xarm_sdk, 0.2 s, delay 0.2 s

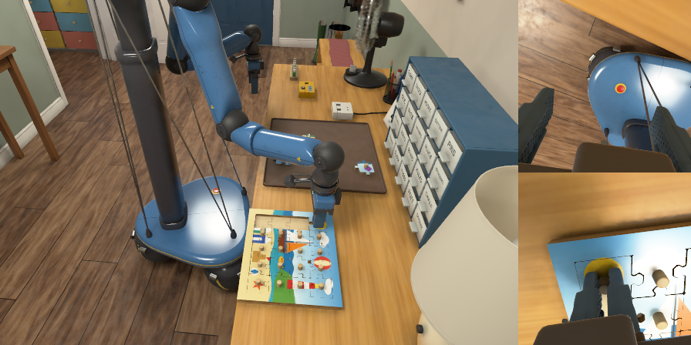R 379 -548 28, 0 0 -100, -15 -99 0, 11. L 290 250 53, 0 0 -100, 0 -100 0, 94. Base. Camera 131 -1174 750, 10 76 -64, 99 -13 0
right.set_servo_cartesian([379.1, -548.1, 27.7, 179.8, -0.2, -8.6])
right.set_gripper_position(96)
left.set_servo_cartesian([289.9, 250.4, 52.5, 179.9, -0.1, 0.0])
left.set_gripper_position(850)
base.move(0.0, 0.0, 0.0)

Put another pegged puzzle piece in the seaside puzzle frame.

right.set_servo_cartesian([379.3, -548.1, 27.4, 179.8, -0.1, -8.6])
right.set_gripper_position(250)
left.set_servo_cartesian([289.9, 250.3, 52.6, 179.9, -0.1, 0.0])
